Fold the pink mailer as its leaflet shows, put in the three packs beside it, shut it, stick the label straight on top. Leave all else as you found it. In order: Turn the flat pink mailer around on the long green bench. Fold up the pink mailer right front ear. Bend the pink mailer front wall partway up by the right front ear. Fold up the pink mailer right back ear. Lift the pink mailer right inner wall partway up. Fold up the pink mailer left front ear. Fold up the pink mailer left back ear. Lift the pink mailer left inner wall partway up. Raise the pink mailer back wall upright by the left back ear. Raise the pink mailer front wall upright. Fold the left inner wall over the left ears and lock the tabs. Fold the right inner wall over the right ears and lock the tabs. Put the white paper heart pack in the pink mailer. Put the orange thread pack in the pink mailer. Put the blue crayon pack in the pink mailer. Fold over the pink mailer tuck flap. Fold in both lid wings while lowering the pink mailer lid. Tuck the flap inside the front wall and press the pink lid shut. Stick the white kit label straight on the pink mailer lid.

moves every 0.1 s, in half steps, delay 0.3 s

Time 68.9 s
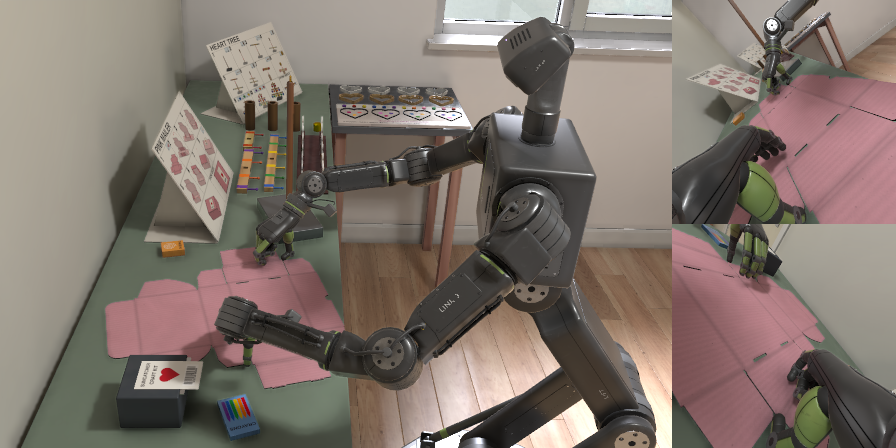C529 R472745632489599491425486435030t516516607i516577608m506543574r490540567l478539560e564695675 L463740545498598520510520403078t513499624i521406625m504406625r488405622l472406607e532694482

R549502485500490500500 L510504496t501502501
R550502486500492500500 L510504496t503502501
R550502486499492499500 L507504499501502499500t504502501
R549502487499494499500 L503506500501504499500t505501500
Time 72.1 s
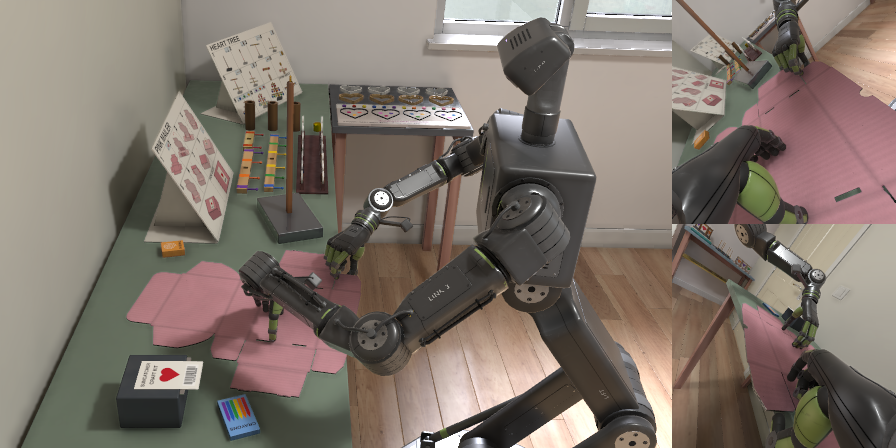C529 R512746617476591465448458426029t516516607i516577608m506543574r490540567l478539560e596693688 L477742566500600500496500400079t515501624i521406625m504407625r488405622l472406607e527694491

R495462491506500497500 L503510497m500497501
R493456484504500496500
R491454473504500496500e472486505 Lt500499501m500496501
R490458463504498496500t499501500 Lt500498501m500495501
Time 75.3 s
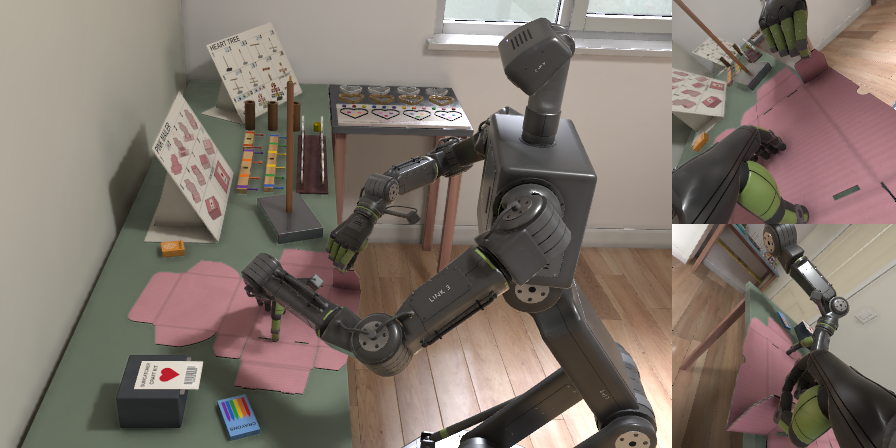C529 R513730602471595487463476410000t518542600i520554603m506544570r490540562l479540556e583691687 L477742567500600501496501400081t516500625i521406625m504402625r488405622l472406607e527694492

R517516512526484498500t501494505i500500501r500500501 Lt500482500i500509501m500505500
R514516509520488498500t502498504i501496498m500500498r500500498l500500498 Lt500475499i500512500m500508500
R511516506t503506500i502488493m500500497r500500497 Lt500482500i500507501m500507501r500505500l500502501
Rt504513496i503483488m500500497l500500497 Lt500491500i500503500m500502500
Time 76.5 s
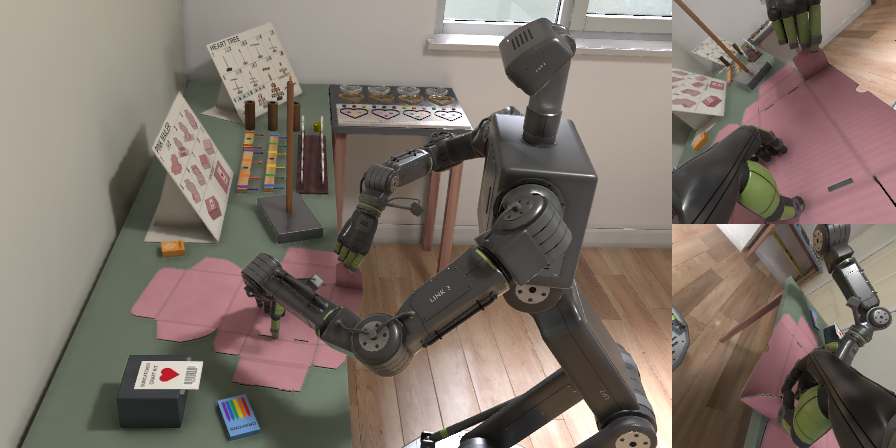C529 R517730605472596506477499403000t515545601i519556609m507543572r491540565l479539558e577689686 L477742566500600501497501400067t515490625i521410626m504405625r488409622l472408608e527694492

hold
Rt503501501i502490494m500500499r500500499l500501499 Lt500508499i500499500
Rt504509496i504482488m500500497r500500497l500500498 Lt500508500
Rt505515491i506477482l501500497
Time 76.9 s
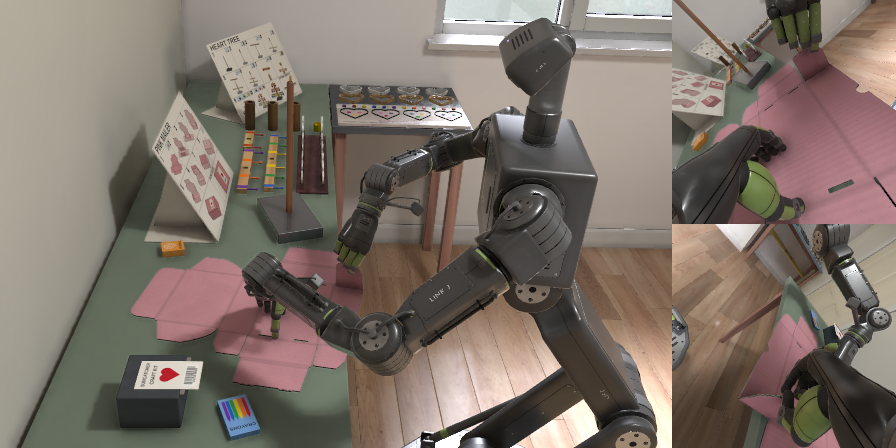C529 R517730605472596506477499403000t516545602i518556609m507543574r490540566l479539560e577689687 L477742567500600501496501400070t515491625i521407625m504405625r488409622l472408608e527694492

Rl501500498
R501506501t504506499i504486488 L502510493
R503494500t501488508i500504497m500500502r500500502l500500501 L502510496
R504484502t500478510i498516500m500500503l500500502 L503510497t500507499
R505478506500502500500t499477510i498517500 L503510494
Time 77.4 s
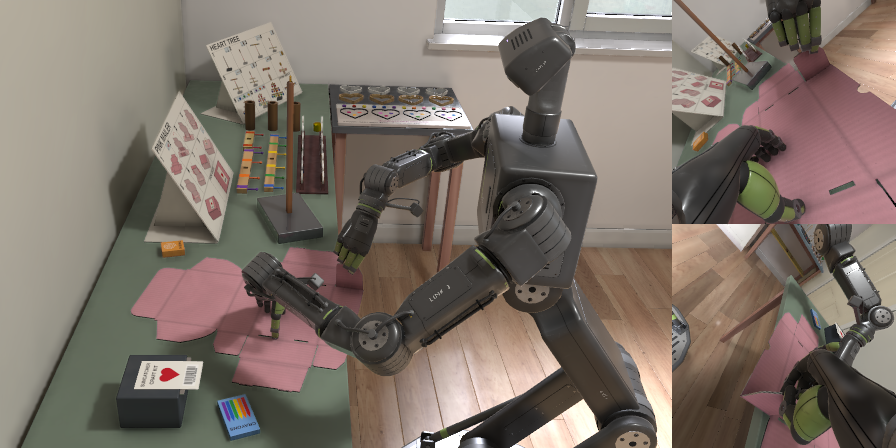C529 R517731606473596506477499403000t517552596i519550607m507544570r491540563l479539557e577689687 L477742567500600501497501400071t515492625i521407625m504405625r488409622l472408608e527694492

R505482509500504500500m499500502r499500501l500500502
R505488509500504500500t499491503
R504494504t500496501i500501500
R503496500500502500500
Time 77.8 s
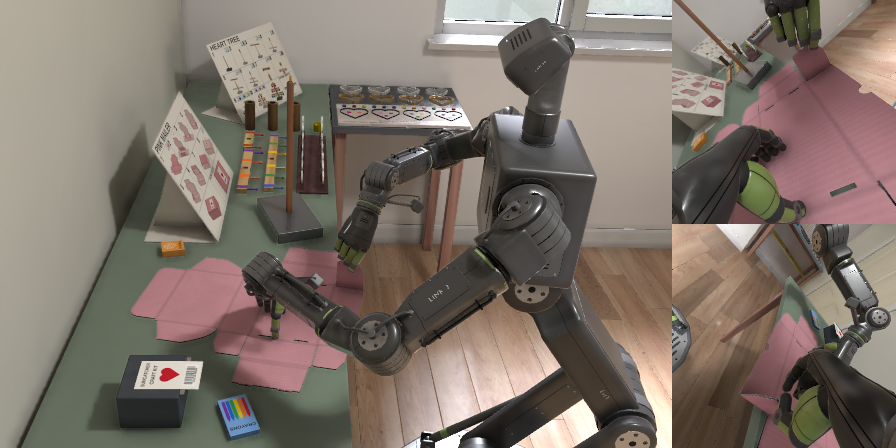C529 R518728607473596506476500403008t517532605i518565607m507544573r491540565l479539559e578687688 L477742567500600501497501400073t515494625i521407625m504406625r488409622l472408608e527694492

R501498499
hold
hold
hold
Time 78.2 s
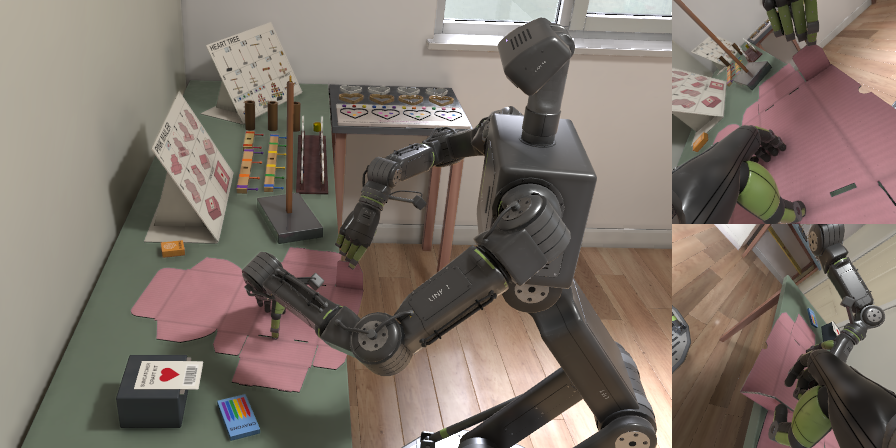C529 R518727608473596507474500403014t517527606i517568608m506543574r490540566l479539560e579686689 L477742567500600501497501400073t515494625i521407625m504406625r488409622l472408608e527694492

hold
R502500496
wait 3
R501508501t500502500i500498500 L502510496
R504518504t501510497i502491496m500500498r500501498l500500498 L503510497
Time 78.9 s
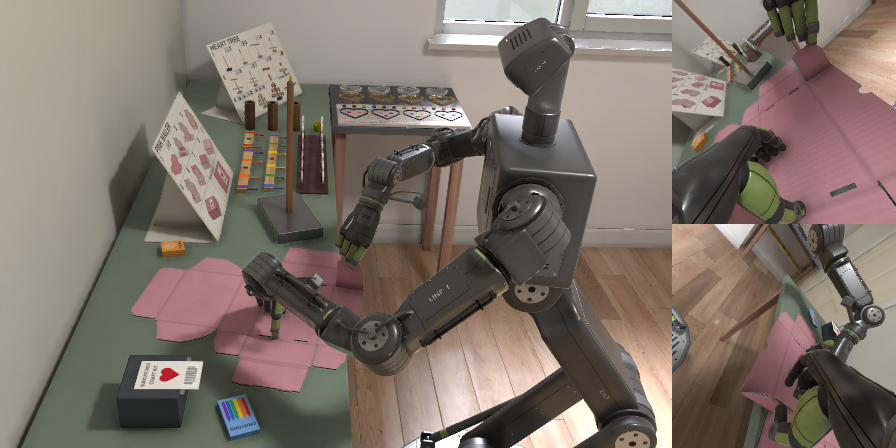C529 R518727608474596507474500403014t517526606i517568608m506543574r490540566l479539560e579686688 L477742567500600501497501400073t515494625i521407625m504406625r488409622l472408608e527694492

R504522504t500503499i500497499m501500500r501500500l500500499 L503510500
R501522499t501511496i502490496m500500498r500500498l500500498 L504510502
R500514497t500498501i500499501m500500501r500500501l500500501
R501504499t501507498i501491497m500500499r500500499l500500499
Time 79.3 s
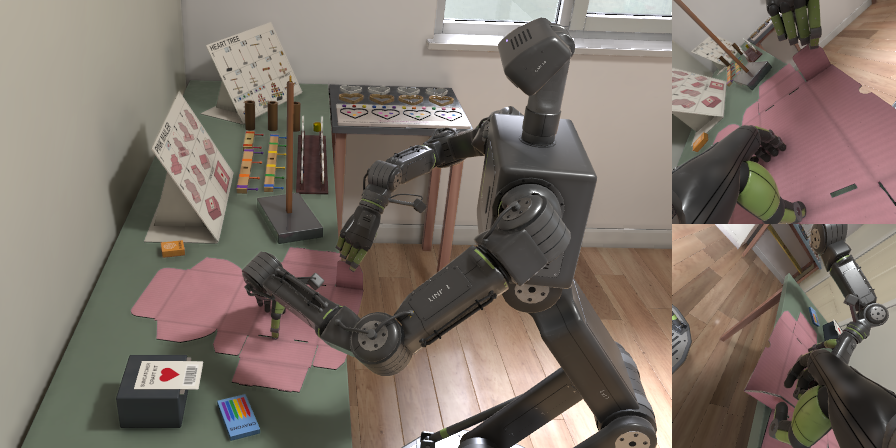C529 R519730609474596507474500403005t518532605i519562605m506543573r490540565l479539559e580687689 L477742568500600501497501400074t515496624i521407625m504407624r488409622l472408608e527694492

Rt500497502i499501502m500500502r500500501l500500501
Rt500501502i500498503r500500501
R500498497t499500502i499499503
Rt499502501
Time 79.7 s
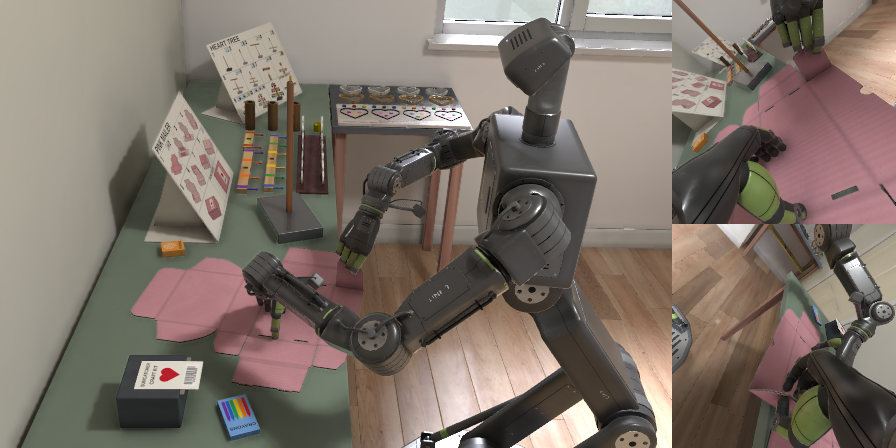C529 R519732609473596507474500403000t518535604i519557605m506543573r490540565l478539559e581688688 L477742568500600501497501400074t515497624i521407625m504408624r488409622l472408608e527694493

Rt499503500i500495500
Rt500504500i501495500
hold
Rt500499500i500499500
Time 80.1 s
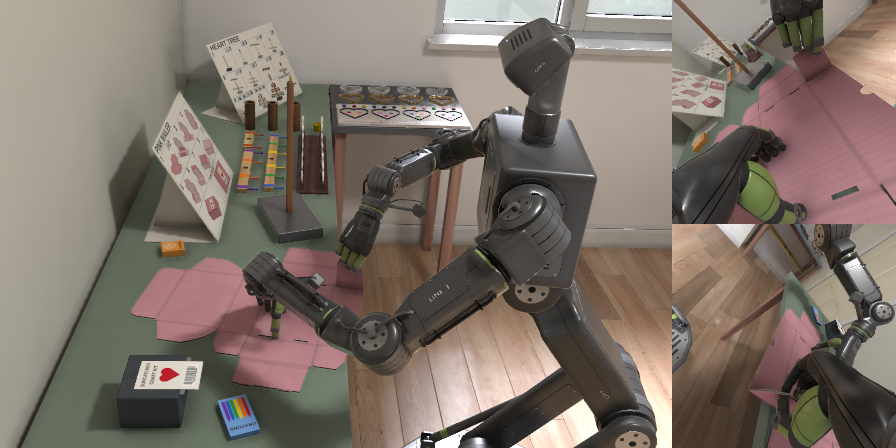C529 R518732609474596507474500403000t517537606i519555608m506543574r490540566l478539559e581688688 L477742568500600501497501400075t515497624i521407625m504408624r488409622l472408608e527694493

R503500497t501507495i501492494m500500499r500500499l501500499
R502500496t502516489i503485488m500500497r500500497l501500497
R500500494t504522484i505480483
Rt504521486i505480485m500500497r500500497
R501498499i505479484m500500497r500500497l501501498
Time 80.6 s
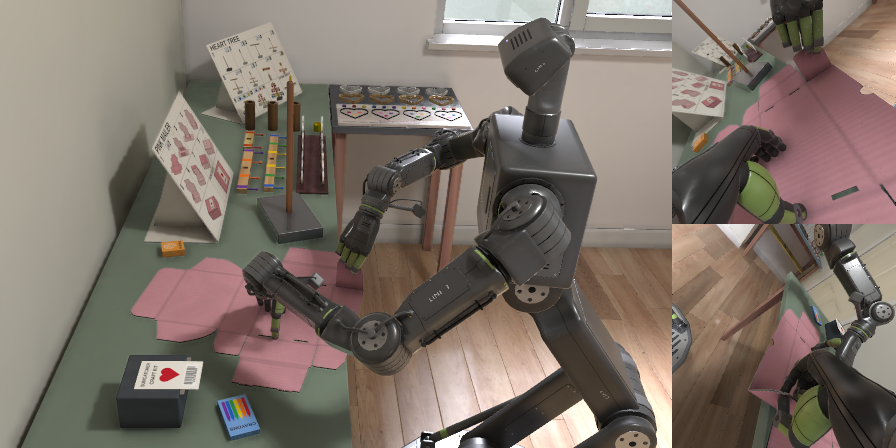C529 R518732608473596507474500403000t517538606i519553608m506543573r490540565l479539559e580688688 L477742568500600501497501400075t515497624i521407625m504408624r488409622l472408608e527694493

R501498499m500500497l501501498
Rm500500497r500500497l501501498
R501500499m500500497r500500497l500500498
hold
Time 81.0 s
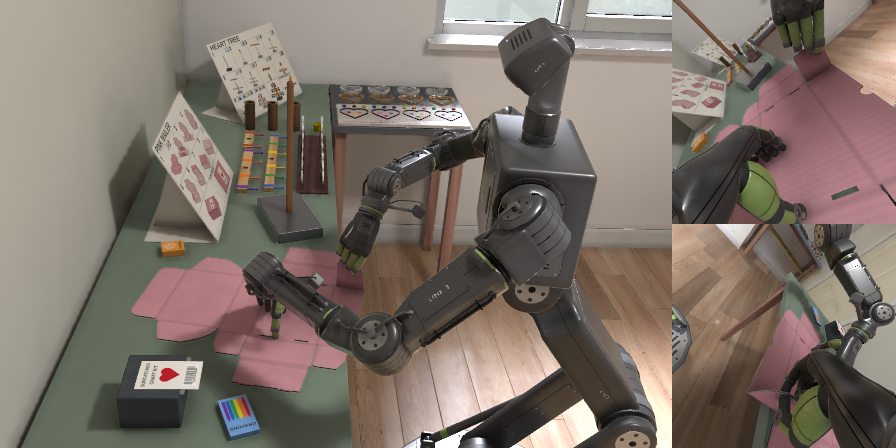C529 R518732608473596507474499403000t517539606i519553608m506543569r490540561l479540555e580688688 L477742568500600501497501400075t515497624i521407625m504408624r488409622l472408608e527694493

Rm500500497r500501498l500500498
R500500500
R494496503500500497500 L503514497
R487490504500500494500m500501498r499501499l500501499 L503518497
R473482503498502489500 L503518494
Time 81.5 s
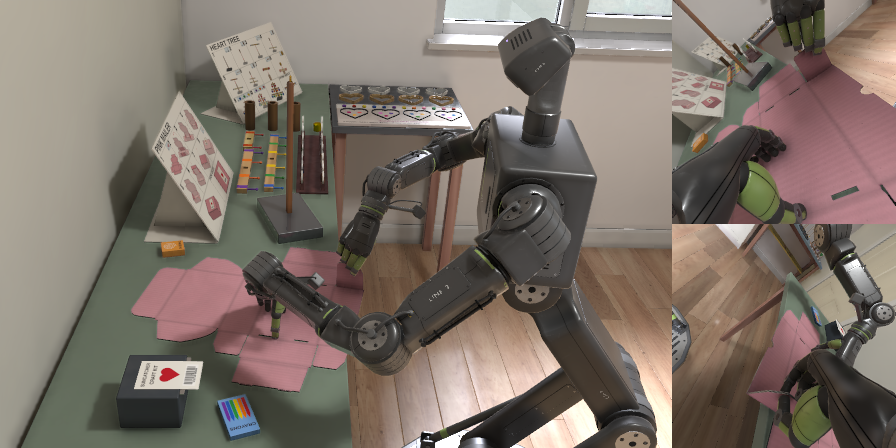C529 R518732607473596507474499403000t517539606i519553608m506543565r490541558l479540552e580689687 L477742568500600501497501400075t515497624i521407625m504408624r488409622l472408608e527694493

R460478504496502484500
R453482505496500484500t504521485i505480482m500501499r500501499l500501499
R450488505496500484500
R449494504496500484500
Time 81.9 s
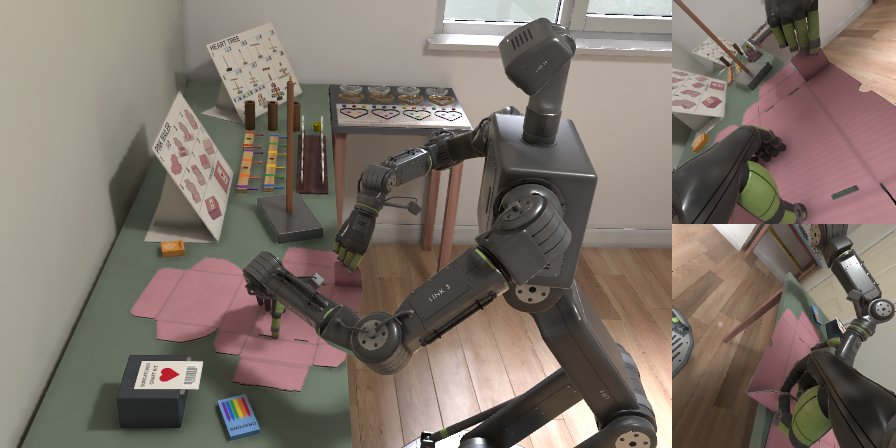C529 R515731608480598505474500404000t517539606i519552609m506544563r490541557l478541551e575688686 L477742568499600501497501400075t515497624i521407625m503407624r488409622l472408608e527694493

R449504504496502487500
R450516505496502487500
R454528507496502484500
R460540507499502484500 L510516496
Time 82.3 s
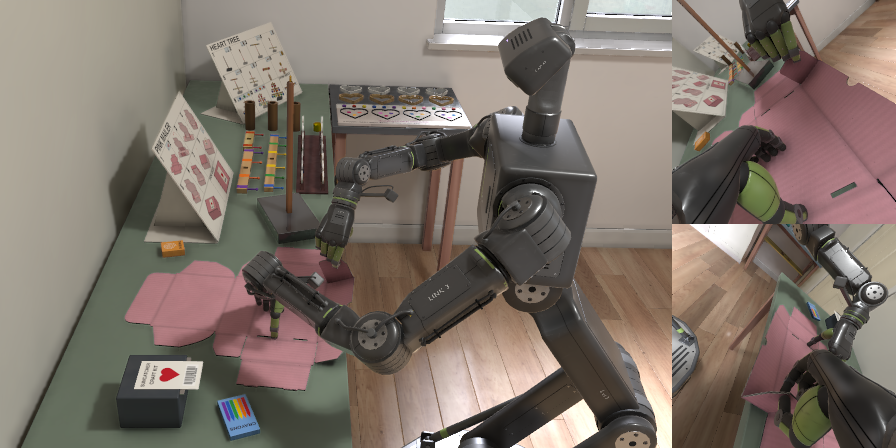C529 R506729610492600502475500403000t516539605i519553609m506545562r490542556l478542551e566688682 L476742568499600501498501400077t515499624i521407625m503406624r488409622l472408608e527694493

R467544506499502487500i505480485r500501500 L507514496
R480540505499502490500 L506510495
R491530503499500493500
R500520500502500496500
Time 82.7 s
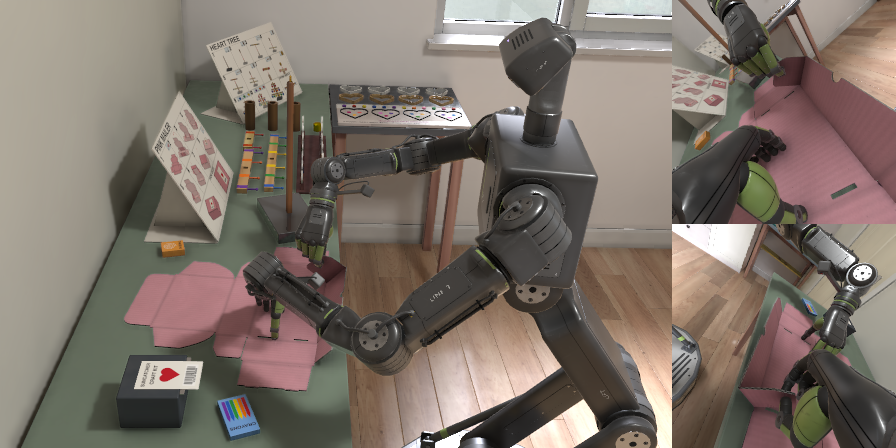C529 R496733611504600498474499403000t515538605i519552607m506545562r490542556l478542551e559689676 L477742568500600501498501400078t514500624i521407625m505405624r488409622l472408608e527695493

R506514500 L503508497497502500500
hold
hold
R521490499503500506500
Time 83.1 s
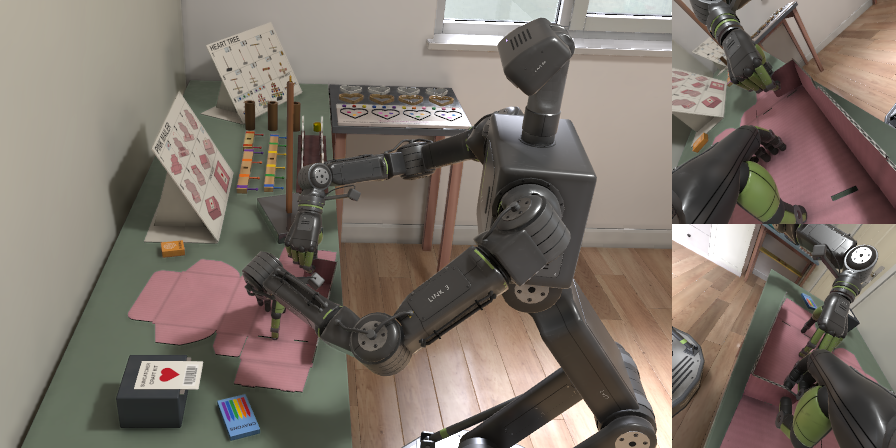C529 R494735611507600498474499404000t515538605i519552607m506545562r490543556l478542551e558690674 L477742568500600501497501400079t514499624i521407625m505404624r488409622l472408608e527695493

R535472497504500513500
R547468495505500517500 L503508494
R548472493506500519500t504517489i503485489
R537480493504500513500t501506496i501494496
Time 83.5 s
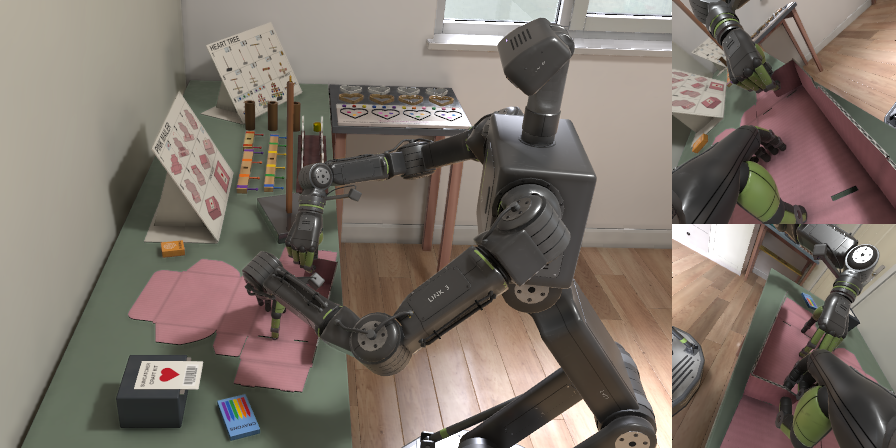C529 R496733611504600499474500404000t515538605i519552608m506545562r490543556l478542551e561689677 L477742568500600501496501400079t514499624i521407625m505404624r488409622l472408608e527695493

R524488494501500507500t499499500i500501500
R516492496501500504500t499496500i500503500
R514490498501500504500t499494500i500505500
R511476498t499482499i498519499m500499505r500498503l500498504
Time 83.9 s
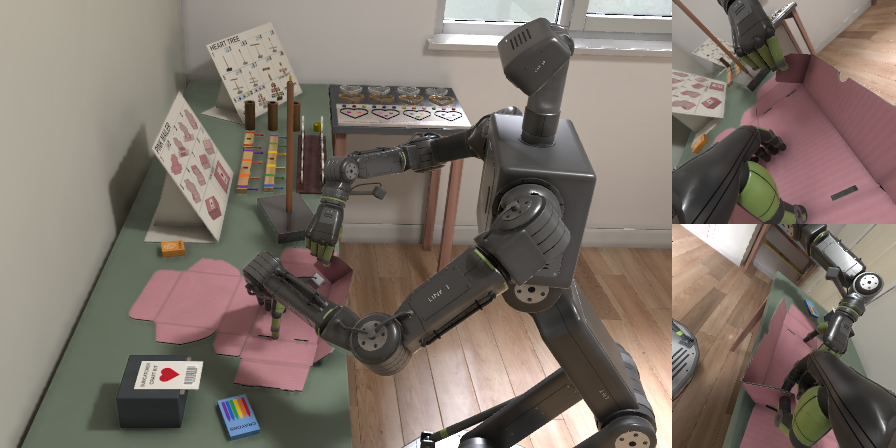C529 R504729610492600502474500403000t516538606i519553608m506545562r490543556l478542551e567688682 L477742568500600502496502400079t514499624i521406625m504404624r488409622l472408608e527695492

R503462500501502501500t500481501i497523499m500498507r500497504l500499503e493480507
R474460513496506498500t500486501m500499508r500498506l501498506
R444468528489508497500t501494501m500500506l500500504
R419492540485512495500t501498500m500500505r500500503
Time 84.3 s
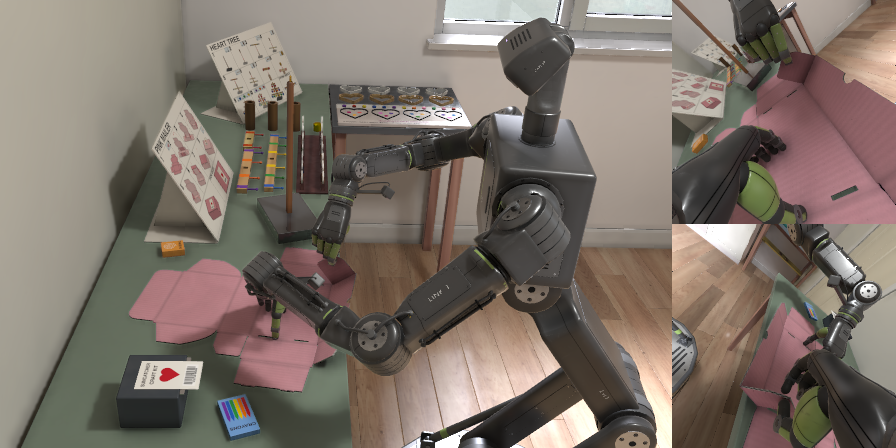C529 R506725610490599502474500404013t515527606i518564608m506544565r490542558l478541552e568686684 L477742568500600501496501400079t514499624i521407625m504403624r488410622l472408608e527694493

R408514545483514494500r500500502l500500502
R405530548483512494500r500500502
R411540545489510497500m500500501r500500502
R422550540494506500500r500500502l501500501
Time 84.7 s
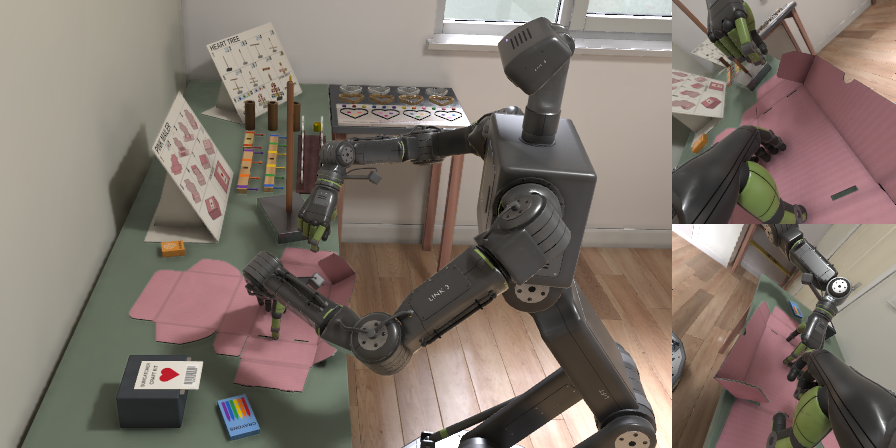C529 R493721616493600494466492406029t516517607i516578607m506543573r490540563l478540557e563685681 L477742568500600501496501400078t514499624i521407625m505403624r488410622l472408608e527694493

R431554534
R442556529
R454554521l500499501
R474550510
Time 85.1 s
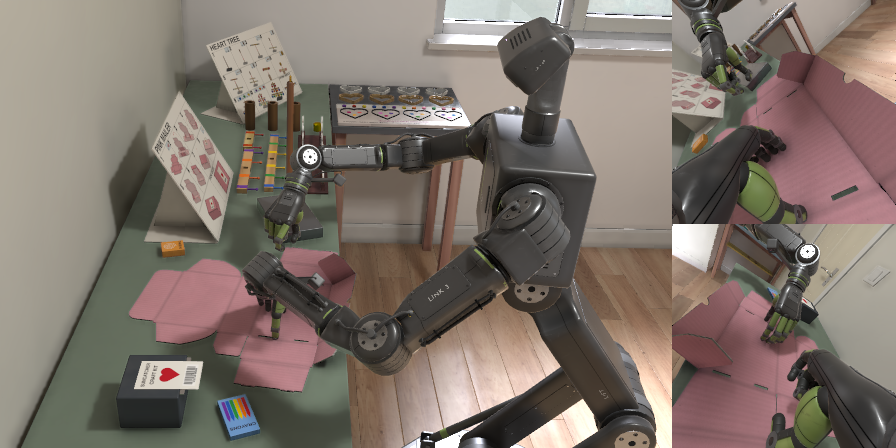C529 R475731626495599487461486409029t516516607i516578607m506543574r490540565l479540559e554688673 L477742568500600501496501400078t515499624i521407625m505403624r488410622l472408608e527694492

R490542501
R499530499
R500516497
R501506499
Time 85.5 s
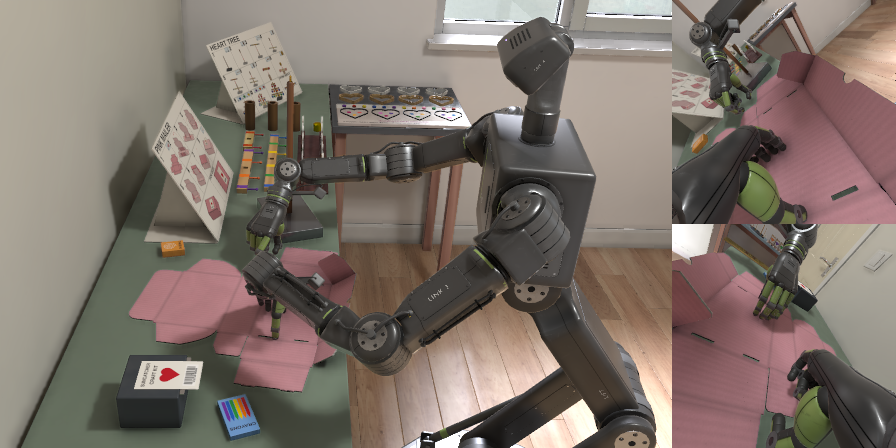C529 R466742630495599487461486409029t516516607i516578607m506543574r490540566l479539560e549690665 L477742568500600501496501400078t515499624i521407625m505403624r488410622l472408608e527694492

hold
hold
R496506490500498500500 L502514496
R491504481499496499500t499500500 L502520496
